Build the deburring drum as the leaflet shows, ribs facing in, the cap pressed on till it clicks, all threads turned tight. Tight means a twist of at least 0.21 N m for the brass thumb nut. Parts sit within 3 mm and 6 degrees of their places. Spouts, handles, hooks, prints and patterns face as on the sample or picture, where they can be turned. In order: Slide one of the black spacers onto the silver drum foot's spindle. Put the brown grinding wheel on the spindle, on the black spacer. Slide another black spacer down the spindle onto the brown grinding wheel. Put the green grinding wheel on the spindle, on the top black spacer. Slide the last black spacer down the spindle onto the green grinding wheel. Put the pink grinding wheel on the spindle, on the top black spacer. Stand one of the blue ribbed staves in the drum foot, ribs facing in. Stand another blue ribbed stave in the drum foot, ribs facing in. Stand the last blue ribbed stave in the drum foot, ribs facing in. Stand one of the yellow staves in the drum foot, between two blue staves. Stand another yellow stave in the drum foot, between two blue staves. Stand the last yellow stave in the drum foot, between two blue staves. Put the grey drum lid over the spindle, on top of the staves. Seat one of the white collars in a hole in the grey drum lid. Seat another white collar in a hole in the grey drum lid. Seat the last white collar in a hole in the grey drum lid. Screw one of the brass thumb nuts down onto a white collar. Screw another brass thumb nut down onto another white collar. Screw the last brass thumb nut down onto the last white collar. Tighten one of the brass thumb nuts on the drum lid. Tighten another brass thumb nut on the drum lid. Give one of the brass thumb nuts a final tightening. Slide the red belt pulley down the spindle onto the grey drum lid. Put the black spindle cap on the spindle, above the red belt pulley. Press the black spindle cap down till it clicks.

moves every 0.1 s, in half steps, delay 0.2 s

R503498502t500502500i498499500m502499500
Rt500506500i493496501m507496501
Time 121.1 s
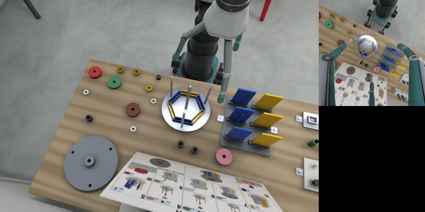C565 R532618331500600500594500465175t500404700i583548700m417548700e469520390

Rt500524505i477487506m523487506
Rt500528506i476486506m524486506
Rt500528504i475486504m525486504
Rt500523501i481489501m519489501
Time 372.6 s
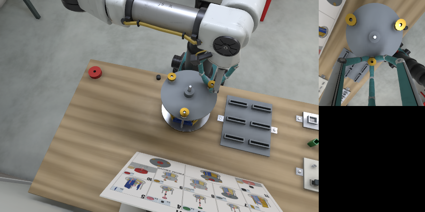C565 R539647335500600500526500596022t500483699i515509700m484509699e455579364

R504498501500650500500
R504498501500650500500i487496496m510493496
R504498501500648500500t500509497i485495495m511492495
R504498501500642500500t500510497i484494494m513491495
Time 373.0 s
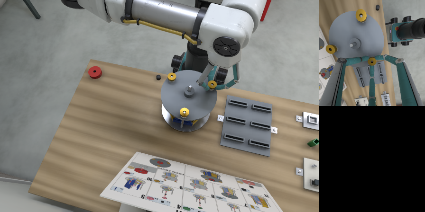C565 R539647335500600500589500545022t500483699i515509700m485509699e456577364

R503498500500602500500t500511497i483494494
R503498500500558500500
Rm514491495
Ri484495495
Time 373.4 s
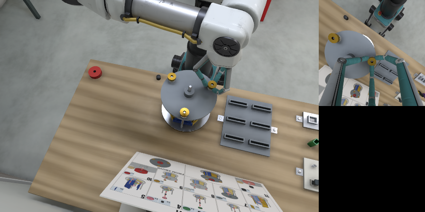C565 R539647335500600501597500476021t500483699i515508699m485509699e456575364

hold
hold
R503498500500496500500t500506499i492497498m507496498
R503498500500486500500t500501500i499500500m500500501
R503498500500450500500t500499500i501500500m499500500e496500502
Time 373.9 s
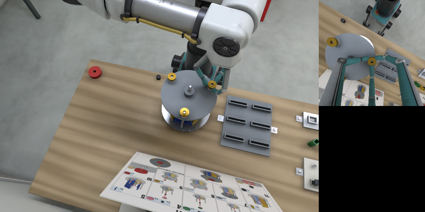C565 R539647335500600501596500471021t500483699i515508699m485509699e456575364

R504498501498410499500t500499500i501501500m499501500
R504498501498378499500t500498499i502501499m499501499
R503498502500364500500t500498499m498502499
R502498501499360502500t500497500i503502500m497502500
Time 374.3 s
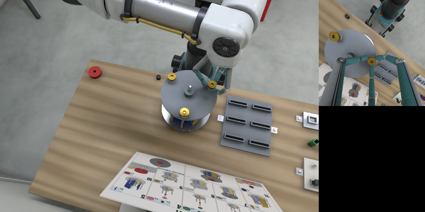C565 R539647335500600501600500492025t500481700i517509700m483509700e456575364

R502498501499360502500m498501500
R503498502500360500500
R503498502500360500500
R503498502500360500500
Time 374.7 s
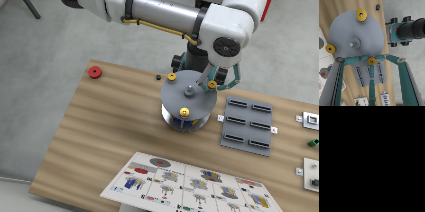C565 R539647335500600500578500563032t500478700i519511699m481511699e456577364

R502500501498360499500m500500501
R502498501498360499500
R502498501500360500500
R502498501499360502500
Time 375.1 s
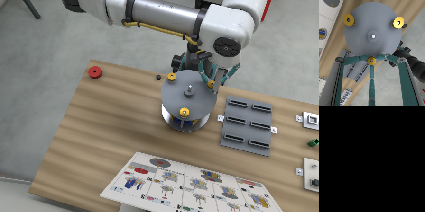C565 R539647335500600501511499599032t500477700i520511700m480511699e456579363

R503498502499360502500
R503498502500358500500
R503498502500358500500
R503500500500360500500
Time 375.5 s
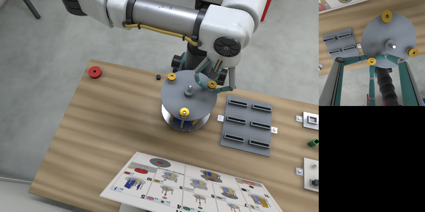C565 R539647335500600500438500579032t500477700i520511700m480511700e456581363

R503500500500360500500e496504502
R502498501500360500500
R503498502500360500500
R503498502500360500500
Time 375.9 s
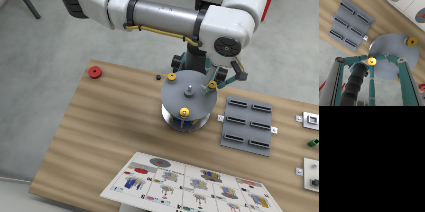C565 R539647335500600500401500512032t500477700i520511700m480511700e456583363

R502498501500360500500
R503498500500358500500
R502498501500358500500
R503498502500360500500
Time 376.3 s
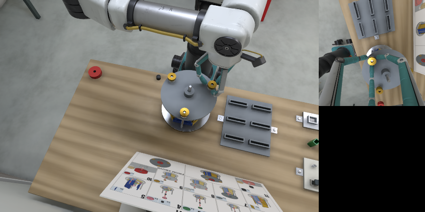C565 R539647335500600500421500439032t500477700i520511700m480511700e456583363

R503498502500360500500
R503498502500360500500
R503498500500360500500
R503500500500360500500
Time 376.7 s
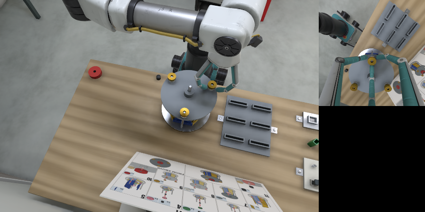C565 R539647335500600500487500401032t500477700i520511700m480511700e456585363

R503498500500366500500
R503498502500402500500
R503498502
hold
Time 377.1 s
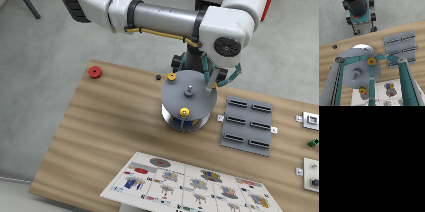C565 R539647335500600500560500420032t500477700i520511700m480511700e456586363

hold
hold
hold
R502498501500502500500t500506500i496497500m505497500
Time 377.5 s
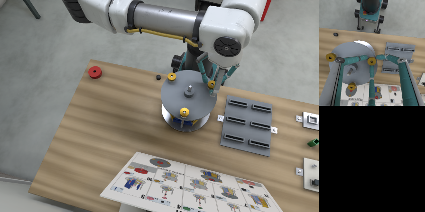C565 R539647335500600500578500437032t500477700i520511700m480511700e456586363

R502498501500506500500
R502498501500512500500t500506500i495497500m505497500
R503498502500526500500t500501499i495498500m501500499
R504498501500560500500t500504499i496498499m505497498
R504498501500600500500t500508497i492496496m510493496
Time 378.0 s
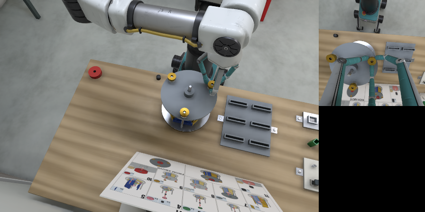C565 R539647335500600501575500434024t500482700i516509700m484510700e456586363

R503498500500630500500t500510497i490495496m512492496
R503498502500644500500m511492496
R503498502499648502500i490495497e496490502
R504498501500648500500i490496497
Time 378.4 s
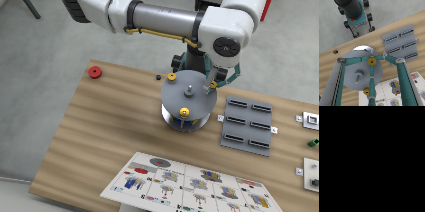C565 R539647335500600500531500405022t500483699i515508699m485509700e456586363

R503498500500648500500
R503498500500650500500
R503498500500650500500
R503498500500650500500
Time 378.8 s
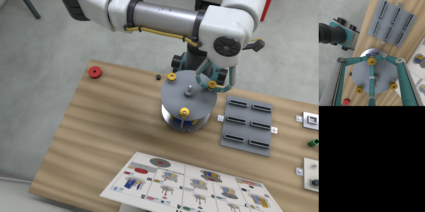C565 R539647335500600500452500413022t500483699i515508699m485509700e456585363

R502498501500650500500
R502498501500650500500e495486504
R502498501500650500500t500510497i489494496m512492496
R502498501500648500500t500509498i490495497m510493497
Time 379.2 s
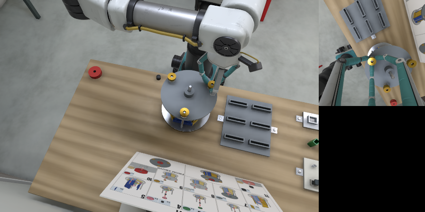C565 R539647335500600500403500477022t500483699i515508699m485509700e456584363

R502498501500648500500
R502498501500648500500
R502498501500650500500
R502498501502650501500
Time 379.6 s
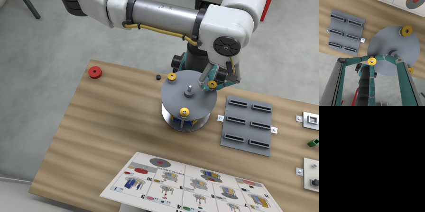C565 R539647335500600500417500556022t500483700i516508699m485509700e455582363

R503498502502650501500
R503498502502650501500
R503498502500648500500
R503498502500648500500
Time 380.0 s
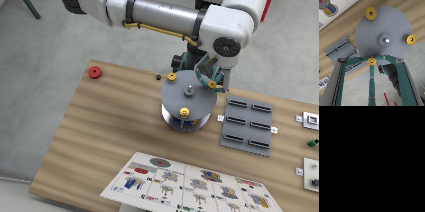C565 R539647335500600500486500599022t500483700i516508699m485509700e456580363

R503498502500648500500
R503498502500650500500
R503500502500650500500
R503500502500650500500t500509497i489496496m509492496e500482503
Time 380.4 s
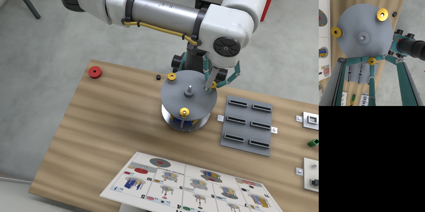C565 R539647335500600500563500578022t500483700i516508699m485509700e455579364

R503498502500650500500
R503498502500642500500t500511497i487495496m511491496
R503498502500602500500t500509497i490496497m509493496
R502498501500558500500i490495497m511493496
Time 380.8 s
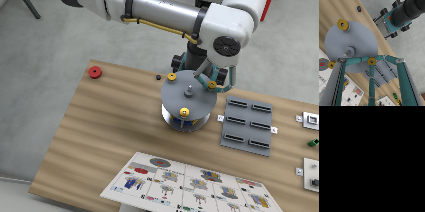C565 R539647335500600500600500506022t500483700i515508699m484508700e455576364

Ri491495497m510493496
hold
hold
R504498501
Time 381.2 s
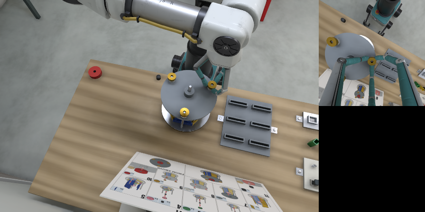C565 R539648335500600500596500471022t500483699i515508699m484509700e456574364

R504498501500498500500t500504499i495497499m505496499
R504498501500494500500t500501500i499500500m500500501
R503498500500468500500t500499500i501501500m499501500
R502498501500428500500t500499500i501501500m499501500
R502498501500390500500t500498499i502501499m498501499
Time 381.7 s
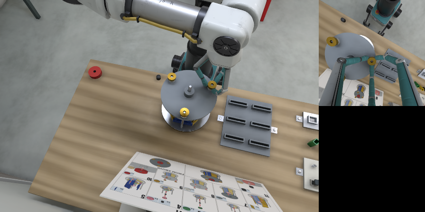C565 R539647335500600500596500473024t500482700i516509700m483509701e456574364

R502498501500368500500t500498500i502501500
R502498501500358500500t500497500i503501500m497502500
R503500500500356500500i502501500m498501500
R503498500499354502500m499501500
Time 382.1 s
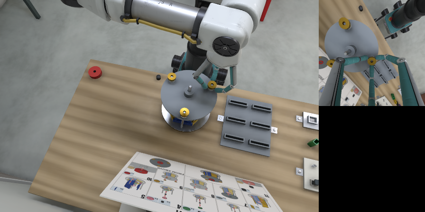C565 R539647335500600500595500530029t500479699i518510699m481510700e455576364

R502498501499356502500
R503498502499356502500
R503498502500356500500
R503498502500354500500
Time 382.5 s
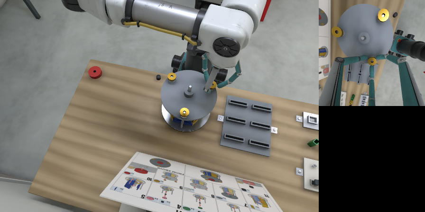C565 R539647335500600500545500589033t500477700i520511699m480511700e455579364

R502498501500354500500
R502500501500354500500
R503500502500356500500
R504498501500356500500
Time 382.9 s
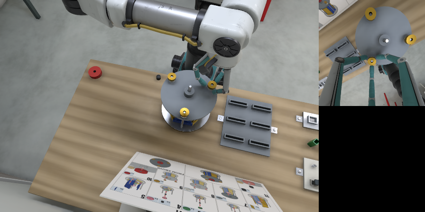C565 R539647335500600500466500594033t500477700i520511699m480511700e456581363

R503498502498356499500e496504502
R502498501498356499500
R502498501500356500500
R502498501500354500500
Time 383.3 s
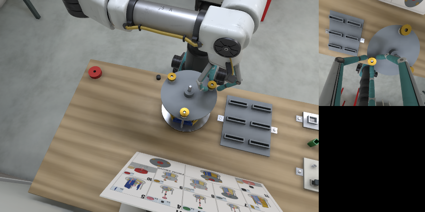C565 R539647335500600500409500541033t500477700i520511699m480511700e456583363

R503498500499354502500
R502498501500354500500
R503498502500356500500
R503498502500356500500
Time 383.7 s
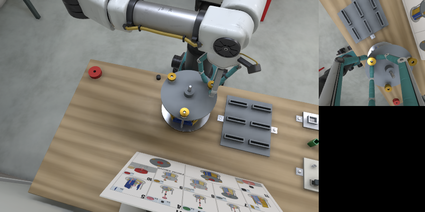C565 R539647335500600500407500462033t500477700i520511699m480511700e456583363

R504498501500356500500
R502498501500356500500
R502498501500356500500
R502500501500378500500
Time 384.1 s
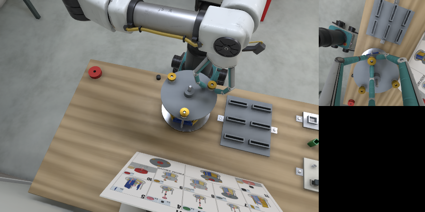C565 R539647335500600500463500407033t500477700i520511699m480511700e456585363

R502500501500422500500
R504498501500462500500
R504498501
hold
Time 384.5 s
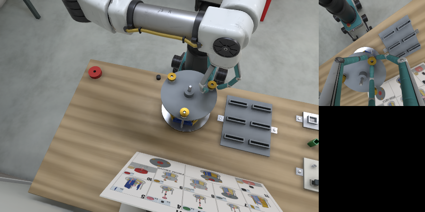C565 R539647335500600500523500403033t500477700i520511699m480511700e456586363

hold
R502498501500504500500t500503500i498499500m503498500
R502498501500508500500t500505500i496498500m505497500
R502498501500514500500t500505500m505497500
R502498501499524502500t500501500i496498500m505497500
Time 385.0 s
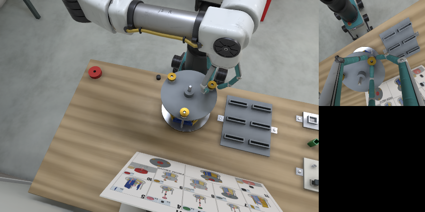C565 R539647335500600500526500403031t500478699i519511699m481511700e456586363

R502498501499556502500t500499500i496498501m501500500
R502498501499590502500t500505499i495498499m505497498
R502500501500616500500t500512496i488494495m512492495
R502500501500628500500t500512496i486494494m514491494e492492504
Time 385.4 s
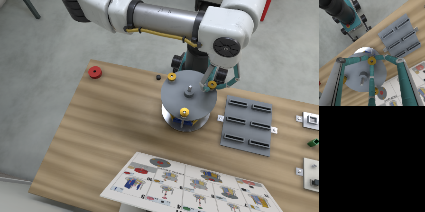C565 R539647335500600500513500401025t500480700i517508700m485509700e456586363

R502498501500632500500
R502498501500632500500i486495495m514490495
R502498501500632500500t500511497i484495495
R502498501500632500500t500512496i483495494m515489493
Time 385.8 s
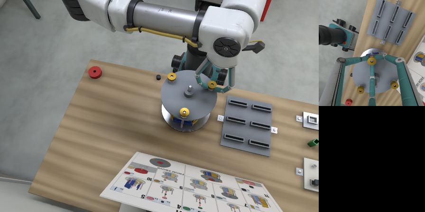C565 R539647335500600500449500414021t500483699i516506699m486510699e456584363

R502498501500634500500m516488493
R502498501500634500500t500513496i481494494m517488493
R502498501500634500500t500514496
R502498501500630500500i481494493m518487492
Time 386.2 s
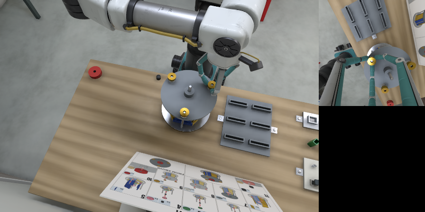C565 R539648335500600500404500470021t500483699i516506699m486510699e456584363

R502498501500614500500t500514495i480495493
R502498501500598500500m518486492
R502498501500584500500
R502498501500578500500
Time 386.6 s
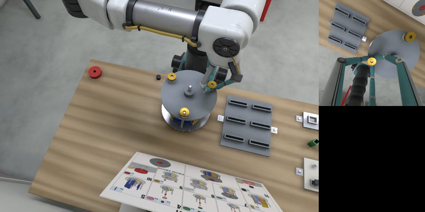C565 R539648335500600500409500541021t500483699i516506699m487510699e455583363

R502498501500574500500
R502498501499574502500
R502498501499574502500i479496493m517485492
R502498501500574500500e502488501
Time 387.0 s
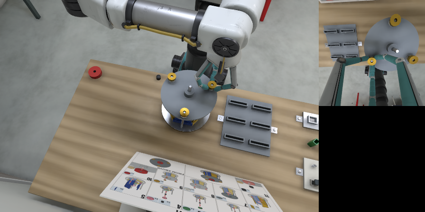C565 R539648335501600500436500577021t500483699i516506699m487511699e455582363

R502498501500574500500m516483492
R502498501500574500500
R502498501502574501500i479496493m514481493
R502498501502572501500
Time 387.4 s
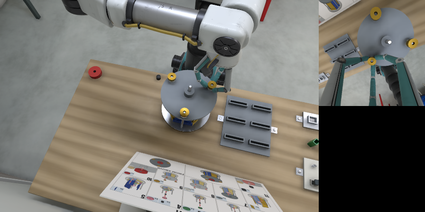C565 R539648335500600500471500596021t500483699i516507699m488512699e455581364

R500498500500560500500
R500498500500546500500m513479492
R500498500500534500500
R502498501500528500500i478498493m511477492
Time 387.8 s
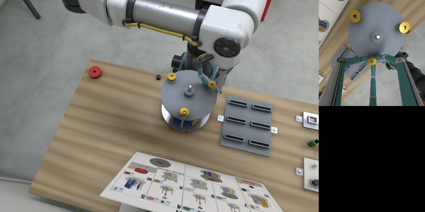C565 R539648335500600500510500600021t500483699i516507699m489513699e455580364

R502498501500526500500
R502498501500526500500m511476492
R502498501500526500500
R502498501500498500500t501515495i479499493m510475492
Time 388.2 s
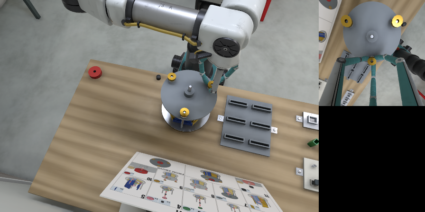C565 R539648335500600500527500596021t500483699i516507699m489513699e455579364

hold
hold
hold
hold
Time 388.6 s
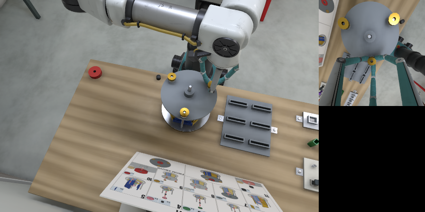C565 R539648335500600500531500595021t500483699i515507699m489512699e455579364

R503498500500486500500t501512497i485497496m512484494
R503498500500470500500t500505499i494499499m503492498
R502496501500458500500t500499500i501500500m499500500
R502494501499454502500t500499500i501500500m499500500
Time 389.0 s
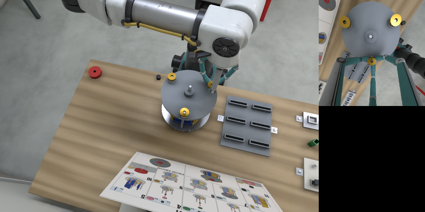C565 R539648335501600500527499596021t500483699i515508699m489512699e455580364

R503482502499466502500t500498500i501500500m499501500
R502464501500476500500t500498500i502500500m499501500
R496442505500470500500t500495500i504502500m495502500
R488428506500452500500i505503500m493501500
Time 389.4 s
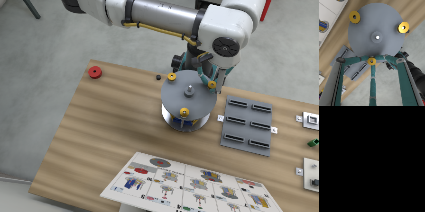C565 R539647335500600500505500600025t500481699i516509699m486513700e455580364

R477438508500420500500t500497500m494500500
R467458511499392502500m497499500
R462480512499372502500
R458492514500362503500m499499500
